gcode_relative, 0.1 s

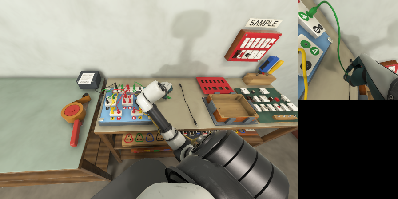R 376 -429 74, -20 -40 -89, 70 -69 16, 0, tips 15 37 124, 16 55 126, 7 44 68, -9 41 61, -21 40 55. Base. Head -38 46. Camera 95 -53 578, 48 -42 -77, -61 -79 5

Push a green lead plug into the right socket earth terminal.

G91 G1 X3.0 Y2.8 Z10.6 A1.3 B1.5 C5.4 S0.0
